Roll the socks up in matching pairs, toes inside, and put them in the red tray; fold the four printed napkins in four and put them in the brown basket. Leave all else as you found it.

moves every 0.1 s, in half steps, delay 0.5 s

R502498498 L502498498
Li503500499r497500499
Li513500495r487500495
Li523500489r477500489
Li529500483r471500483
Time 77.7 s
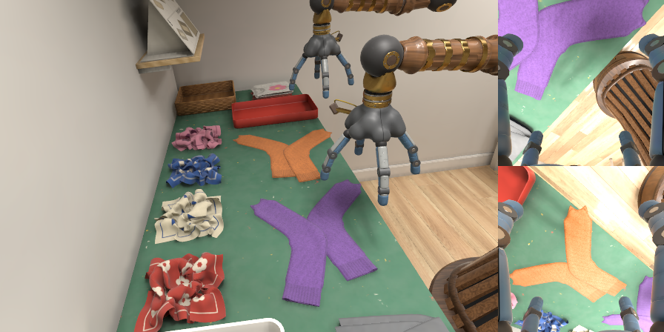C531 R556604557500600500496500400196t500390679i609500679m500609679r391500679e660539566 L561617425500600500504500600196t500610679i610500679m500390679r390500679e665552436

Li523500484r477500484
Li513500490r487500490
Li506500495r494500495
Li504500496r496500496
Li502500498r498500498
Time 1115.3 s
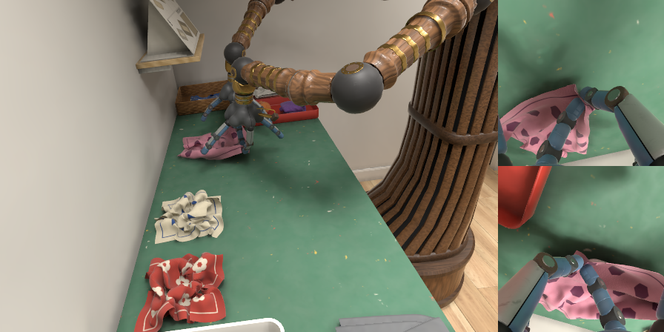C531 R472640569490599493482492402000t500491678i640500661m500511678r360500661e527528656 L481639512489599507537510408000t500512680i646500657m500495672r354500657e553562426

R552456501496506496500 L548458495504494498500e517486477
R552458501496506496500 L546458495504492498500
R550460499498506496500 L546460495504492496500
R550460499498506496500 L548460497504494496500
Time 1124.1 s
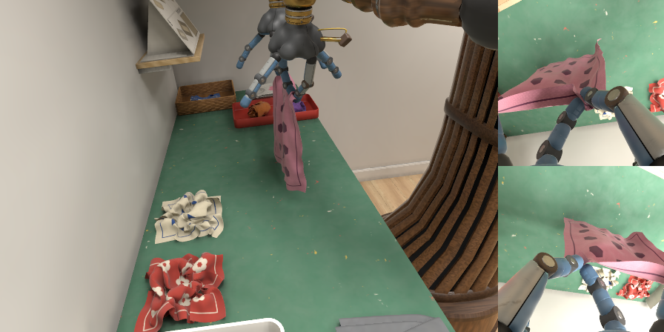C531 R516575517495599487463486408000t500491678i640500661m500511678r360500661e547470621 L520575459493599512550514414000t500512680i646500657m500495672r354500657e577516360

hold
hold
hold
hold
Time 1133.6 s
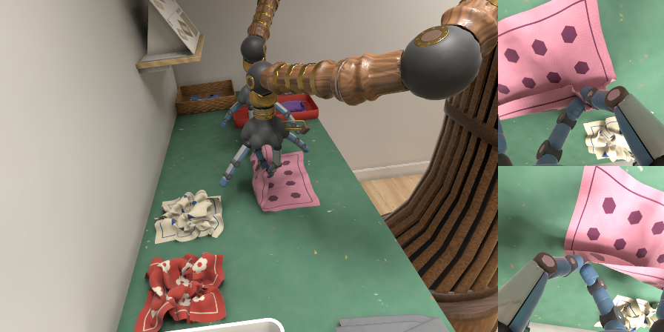C531 R496630519498600495463495407000t500491678i640500661m500511678r360500661e537505603 L500633460497600504551505414000t500512680i646500657m500495672r354500657e570539380

R530518504504500498500 L526516502498500496500
R526516502 L524514502496500496500
R524514502504500500500 L520512503496500498500
R522514503504500500500 L518512503496500498500
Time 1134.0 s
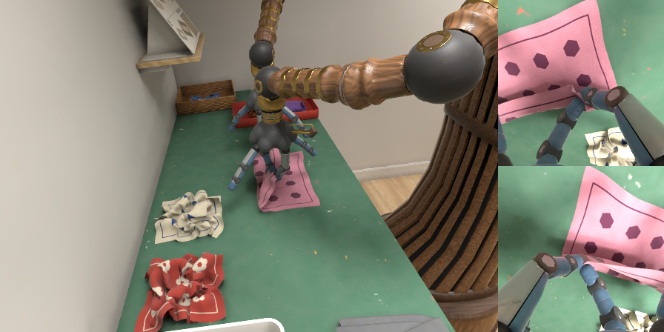C531 R503634519499600498464498407000t500491678i640500661m500511678r360500661e538508602 L505637460499600501551502414000t500512680i646500657m500495672r354500657e571542381

R522514501504500498500 L518510501
R522514501504500498500 L518510503498500498500
R522512501 L518510503496500498500
R522512503504500500500 L518512503496500498500e493500509
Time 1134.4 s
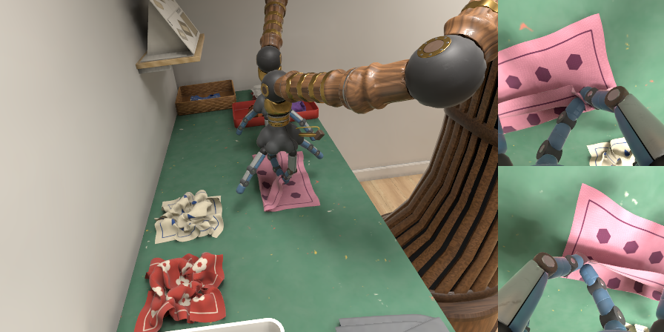C531 R509638520500600500463500407000t500491678i640500661m500511678r360500661e537509601 L510641461501600499551499414000t500512680i646500657m500495672r354500657e572544381

R522514503e497508486 L518512503496500498500
R522514503504500498500e497508486 L518510501
R522514503504500498500e497508486 L516510501498500498500
R518512501e499512490 L514508501498500498500
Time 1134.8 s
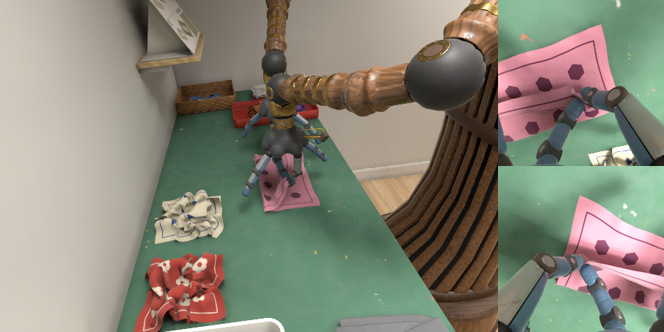C531 R513642520501600503463503407000t500491678i640500661m500511678r360500661e537511600 L514643461502600497551496414000t500512680i646500657m500495672r354500657e572545382

R514508501502500500500 L514506503498500498500
R514508503m500489493 L514506503
R516508503 L512506501498500500500
R516508501502500500500 L512504501
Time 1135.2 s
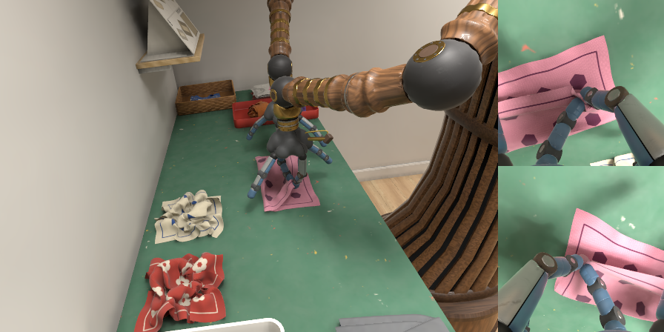C531 R518645521503600506463506407000t500491678i640500661m500510678r360500661e537512598 L518646461503600495551494414000t500512680i646500657m500495672r354500657e572545382

R514508501 L512504501498500498500
hold
R504500502
hold
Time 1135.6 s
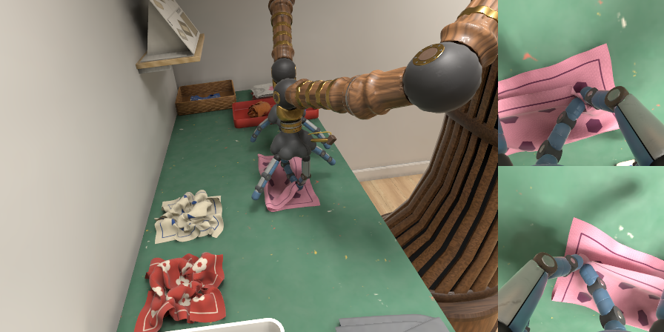C531 R521647521503600507463508407000t500491678i640500661m501510677r360500661e537514597 L520648462504600493551492414000t500512680i646500657m500495672r354500657e572546383

hold
R494500498 L498500500
R488502499 L492502501
R486504499 L490504499
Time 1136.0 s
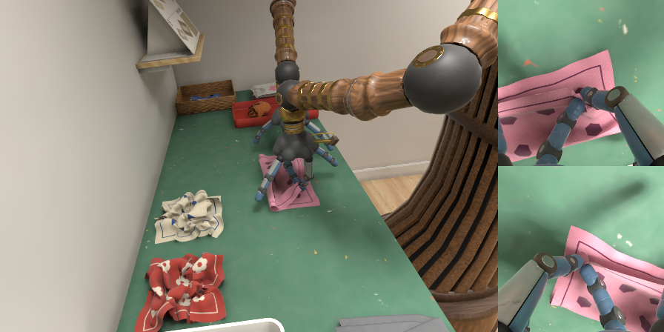C531 R523649521503600508463508407000t500490678i640500661m501510677r360500661e537515597 L522649462505600492551491414000t500512680i646500657m501495672r354500657e572547383

R486504499 L490504499
R492502499
hold
L502498500
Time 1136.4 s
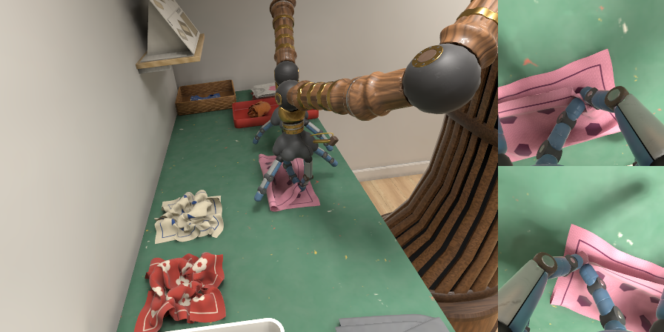C531 R522649521503600508463508407000t500490678i640500661m501510677r360500661e537516596 L521649462505600492551491414000t500512680i646500657m501495672r354500657e572547384

hold
Rt500494501i503500500m499505502r497500499 Lt500505499m499487508
Rt500487500m499512502 Lt500512498m499478509
Rt500480500i501500500m499521502 Lt500519497m499469509
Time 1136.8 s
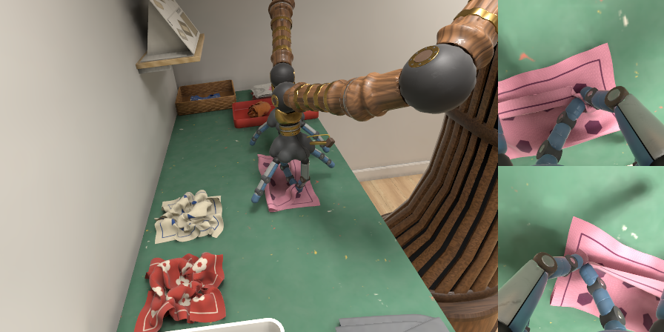C531 R519650520503600508463508407000t500490678i640500661m501510677r360500661e537516596 L519650462505600492551491414000t500512680i646500657m501495672r354500657e571547385

Ri502500498r497500498 Lt500515500m500481503
Rt500492500m500510500 Lt500506501m500493500
Lm500501499
hold
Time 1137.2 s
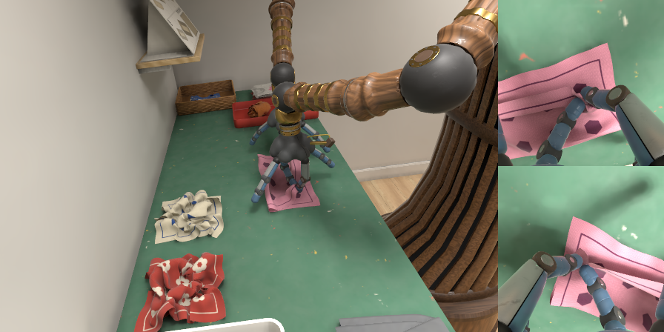C531 R519650520503600508463508407009t500485679i644500659m500513678r357500660e537516596 L519650461505600492551491414010t500516679i646500657m500487677r354500657e571547385

Rt500501500i505500496
R502496500 L502496500
R502486504i503500497 L502486496
R503474508e496482504 L502474494
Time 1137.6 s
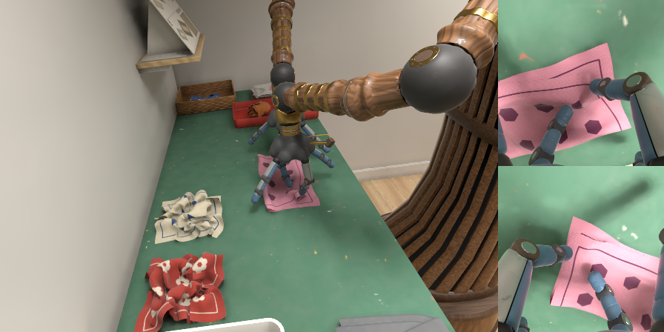C531 R519650520503600508463508407040t500470678i642500661m500529678r354500658e537516596 L519650461505600492551491414041t500530679i646500657m500469680r354500657e571547385

R501468508e496476506 L504468494
R503468508 L504468494
R503470508 L502468494
R499468510500502500500 L503468492500498500500
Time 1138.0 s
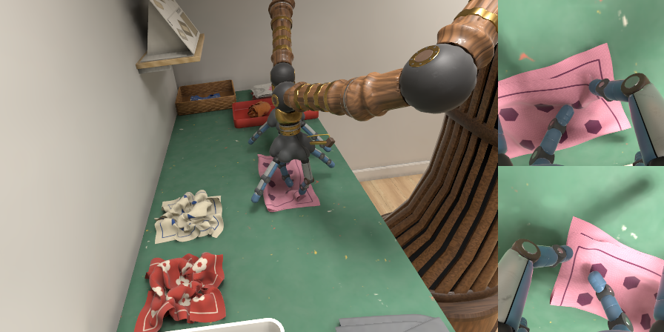C531 R519649521503600508463508407039t500471678i646500658m500530678r354500658e537516596 L519649461505600492551491414040t500529679i646500657m500470679r354500657e571546384

R483466523498512500500 L515466485504488504500
R470464536496522500500 L528464476509476509500e543500451
R467462542496526502500e513476539 L536464472509470511500e554504444
R467462542496526502500 L536462472509470509500e559506450
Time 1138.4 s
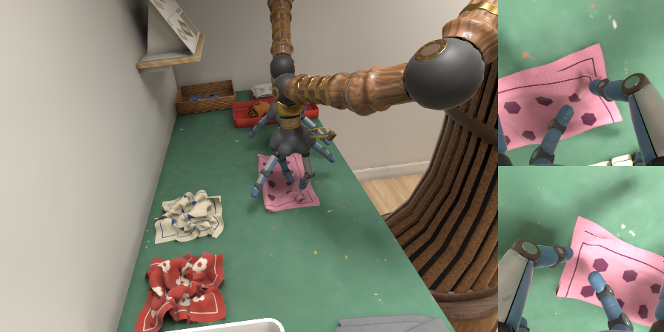C531 R519642522503600508463508407039t500471678i646500657m500530678r354500658e537510599 L519642459504600492551491414040t500529679i646500657m500470679r354500657e572544381

R465462542496526502500 L536462474511470509500e561510456
R463464543496526502500 L534464474511470509500e563510458
R465464542496526502500 L534466472509470509500
R463462543496526502500 L534464472509470509500
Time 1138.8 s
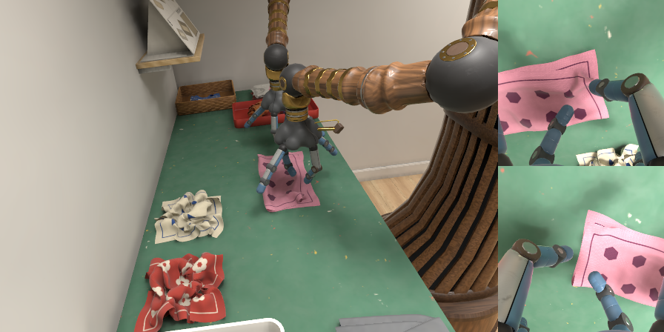C531 R514635529503600505451506413039t500471678i646500657m500530678r354500658e539505607 L524634455499600497564498423040t500529679i646500657m500470679r354500657e580543371

R465462542498526502500 L534464474509470509500
R468466538498524502500 L532466476509472507500
R482478525498514502500 L521480485504482504500
hold
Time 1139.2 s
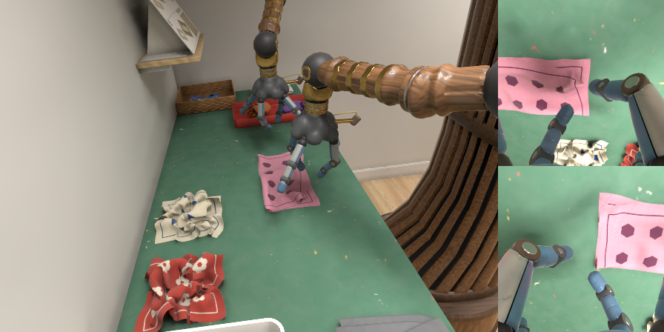C531 R506626538502600502434502425039t500471678i646500657m500530678r354500658e543500617 L531626449491600504580509440040t500529679i646500657m500470679r354500657e596545360

R498500502 L500500500500500500500
hold
L502498500
hold
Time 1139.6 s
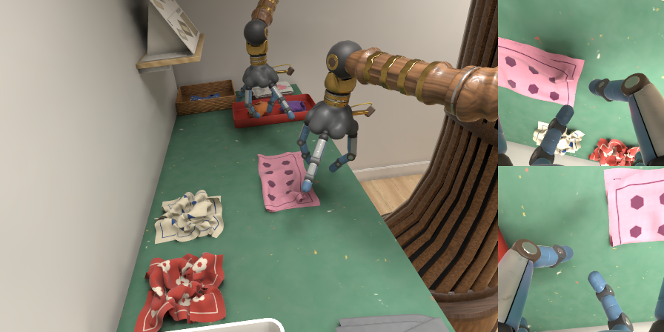C531 R499620546500600500423500437039t500471678i646500657m500530678r354500658e547497623 L537620444484598507589518457040t500529679i646500657m500470679r354500657e609548355

hold
R504498502 L504498500
hold
hold
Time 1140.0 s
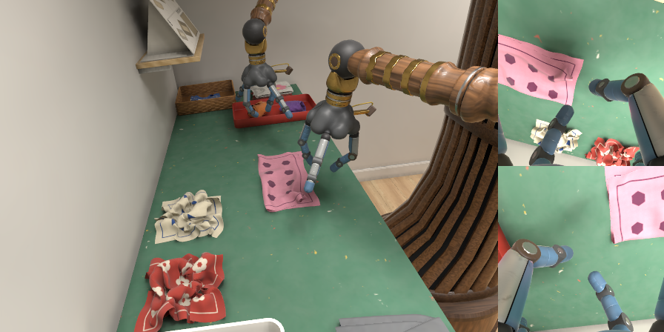C531 R498620546500600500423500437039t500471678i646500657m500530678r354500658e547497623 L536620444484598507589518458040t500529679i646500657m500470679r354500657e610548354

R502498500
hold
hold
R491502493500510500500e491504485 L496516526500488496500
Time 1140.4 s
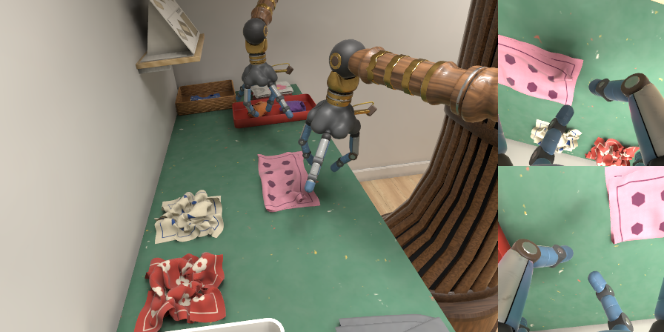C531 R499620546500600500423500436039t500471678i646500657m500530678r354500658e547497623 L537620444484598507589518457040t500529679i646500657m500470679r354500657e610548354

R481506483500520500500 L485534551497476492500
R475508480500522500500 L480542559497474490500
R475508480500522502500 L482540559497474492500
R479508479500522502500 L484538559497472492500
R481506479500522500500 L486538559497472492500e456536567
R479506481500522500500 L484538557500474494500e460532567
R477508480500522502500 L484538557500474494500e464532569
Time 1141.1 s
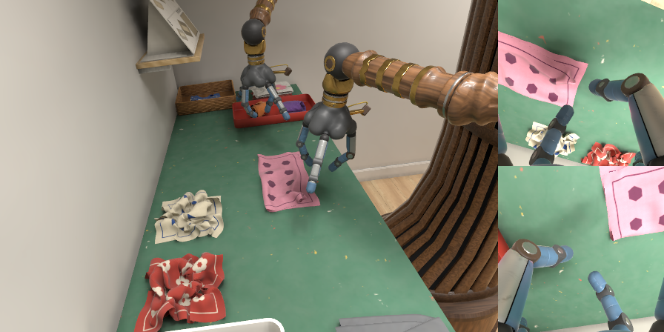C531 R496621544501600500417500444039t500471678i646500657m500530678r354500658e545499619 L535625450488599505594513468040t500529679i646500657m500470679r354500657e602555364

R477508480500522502500 L484540557499474492500
R479506481500522502500 L484536555498476494500
R487502489 L490522533498484496500
R498500496500504500500e495500488 L499506510500496500500
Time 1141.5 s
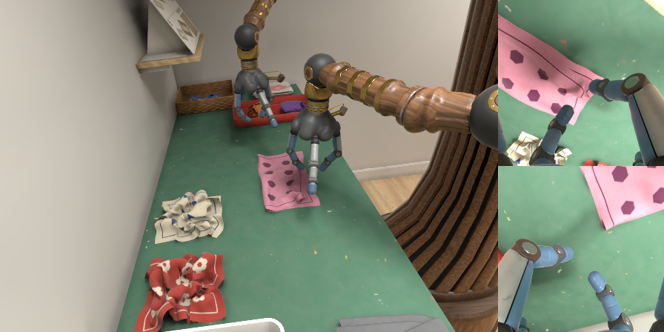C531 R490623539501600500409501460039t500471678i646500657m500530678r354500658e542502614 L531634463494600501599506488040t500529679i646500657m500470679r354500657e594563378

hold
hold
hold
L502498500
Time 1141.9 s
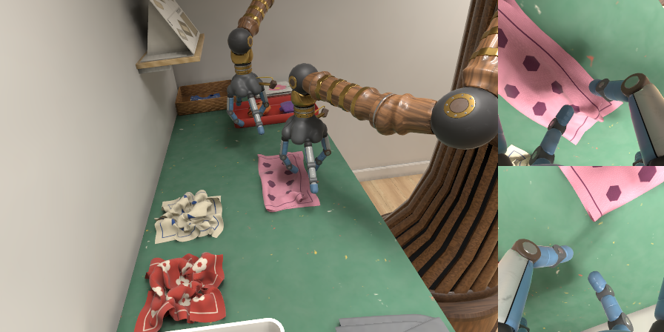C531 R485625535500600500403500475039t500471678i646500657m500530678r354500658e540505609 L527642475501600499600499507040t500529679i646500657m500470679r354500657e588569392

L500498500
R500498498
R500498498 L500498498
hold
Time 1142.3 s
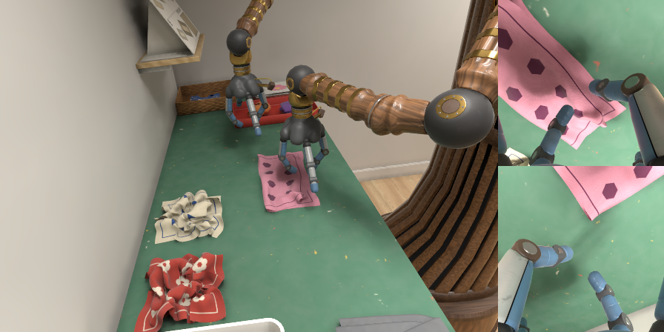C531 R485625535500600500403500476039t500471678i646500657m500530678r354500658e540504609 L527642475500600500600500508040t500529679i646500657m500470679r354500657e588569391

L502498500
hold
Lt500505500m500507500r500500499
hold
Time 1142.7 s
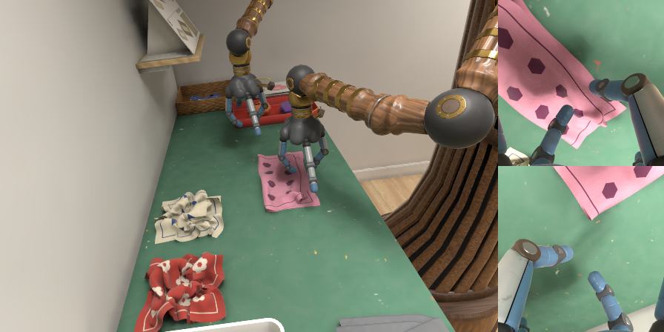C531 R484625535500600500403500475039t500471678i646500657m500530678r354500658e539504608 L527642476500600500600500507040t500529679i646500657m500470679r354500657e588569391

Lm500507500r501500500
Lt500502500m500507500r504500502
Lm500507500r505500503
Lm500507499
Lm500507499
hold
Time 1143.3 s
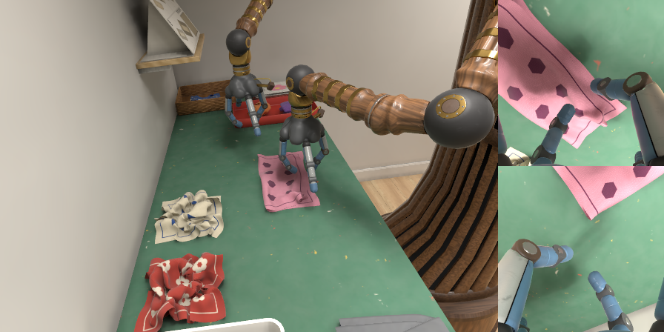C531 R484625535500600500403500475039t500471678i646500657m500530678r354500658e540504608 L527642476500600500600500507039t500534679i646500657m500476680r355500657e588569391

hold
hold
L498512504
L493524509500500502500
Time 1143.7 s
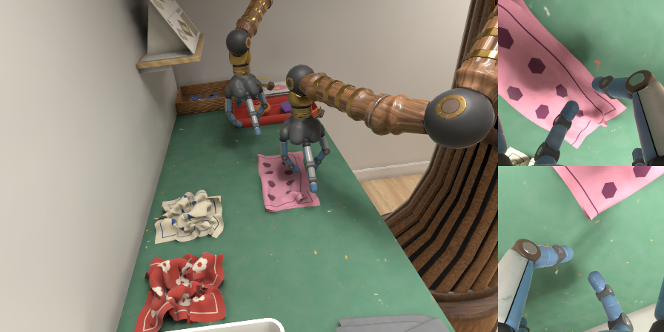C531 R484625535500600500403500475039t500471678i646500657m500530678r354500658e540504608 L527642476500600500600500507032t500535679i646500657m500483679r361500661e588569391

L493528511
L493526511500500502500
L493526513500500504500
L493526511e493500514
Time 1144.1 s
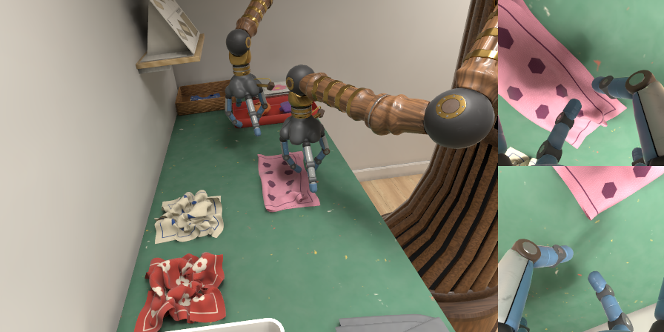C531 R484625535500600500403500475039t500471678i646500657m500530678r354500658e539504608 L527643476500600500600500507028t500535679i646500657m500487679r361500661e588569392

L496520506e493498511
L500514500
L502514500
L502512498
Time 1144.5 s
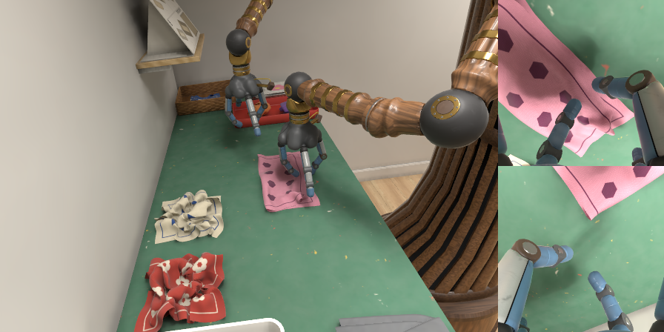C531 R484625535500600500403500475039t500471678i646500657m500530678r354500658e540504608 L524649478499600499600501507028t500535679i646500657m500487679r361500661e587571395

L502506498
hold
L502502500
hold
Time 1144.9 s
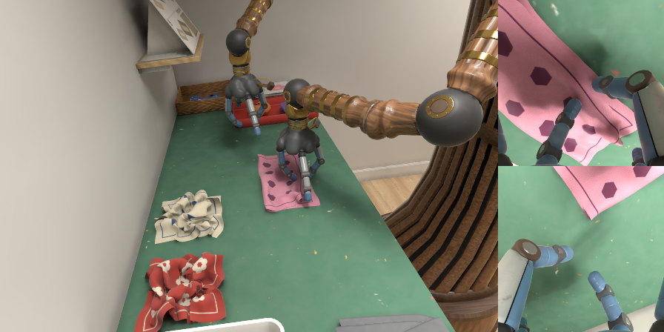C531 R484625535500600500403500475039t500471678i646500657m500530678r354500658e540504608 L523654479498600499600502507028t500535679i646500657m500487679r361500661e587572397

Lt500490501
Lt500490502
Lt500490501
Lt500489500
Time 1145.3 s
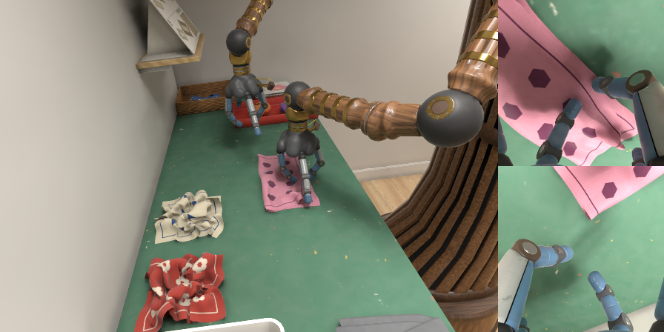C531 R484625535500600500403500475039t500471678i646500657m500530678r354500658e540504608 L523655479498600500600502507028t500535678i646500657m500487679r361500661e587572397

Lt500488499
Lt500486498
Lt500482495
Lt500480493
Lt500480492
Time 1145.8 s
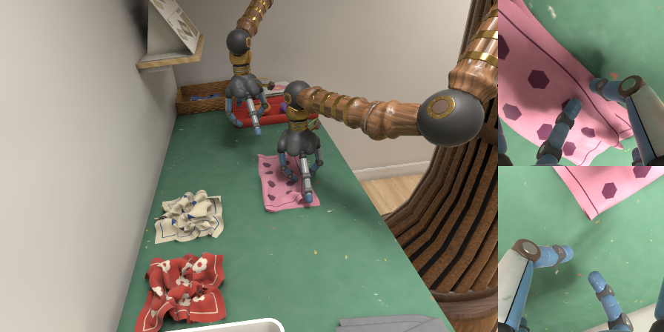C531 R485625535500600500403500475039t500471678i646500657m500530678r354500658e539504608 L524654479500600500600501507022t500529682i646500657m500487679r361500661e587572397

Lt500490496
Lt500498499
Lt500501500
hold
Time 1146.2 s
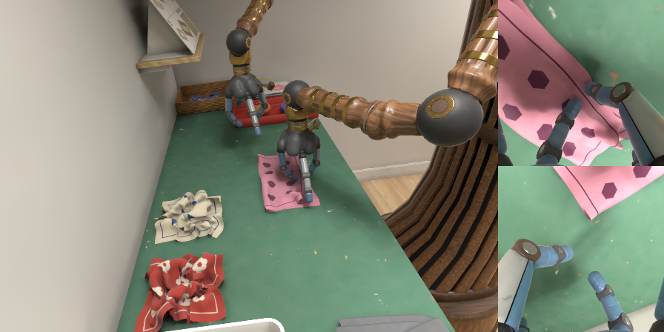C531 R484625535500600500403500475039t500471678i646500657m500530678r354500658e539504608 L524654479500600500600500507007t500513680i646500657m500487679r361500661e587572397

hold
Lt500510502m501504499
Lt500510501
Lt500511500
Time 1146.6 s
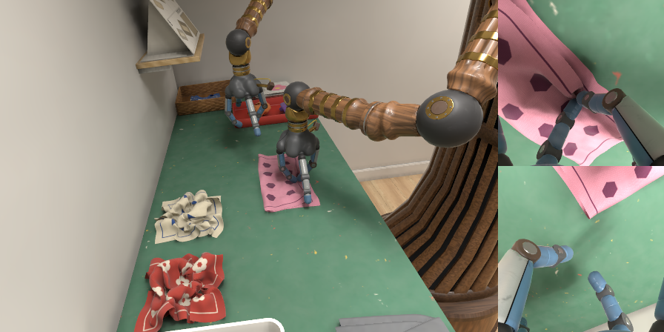C531 R484625535500600500403500475039t500471678i646500657m500530678r354500658e539504608 L523655479498600499600502507000t500506677i646500657m499488678r361500661e587572397

Lt500511500
Lt500511500m500501500
Lt500514501
Lt500516502
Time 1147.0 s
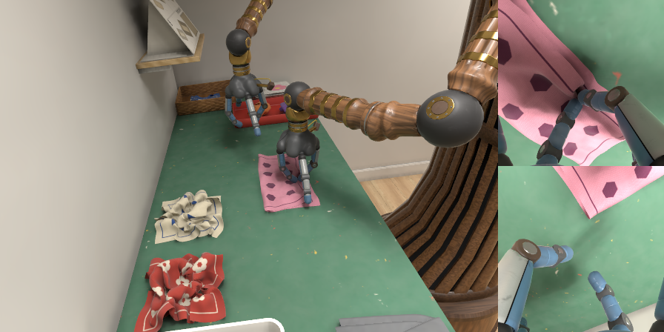C531 R484625535500600500403500475039t500471678i646500657m500530678r354500658e539504608 L523655479498600499600502507002t500512677i646500657m500490678r361500661e587572397

Lt500515503
Lt500510502
hold
hold
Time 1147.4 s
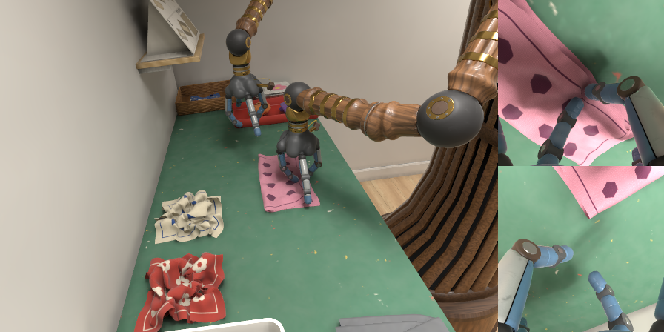C531 R484625535500600500403500475039t500471678i646500657m500530678r354500658e540504608 L523655479498600499600502507014t500525676i646500657m500492678r361500661e587572397

hold
L502494500501500490500
L504488500503500480500
L512490501501500480500
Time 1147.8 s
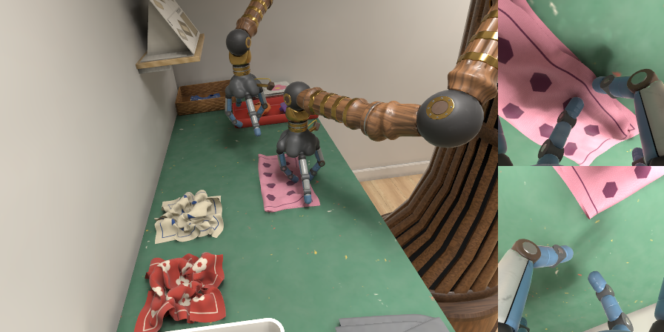C531 R484625535500600500403500475039t500471678i646500657m500530678r354500658e540504608 L523655479498600500600502507024t500536677i646500657m500492678r361500661e587572397

L522498503501500484500
L518506501501500486500
L506510500501500486500
L496508498501500490500
L488502499
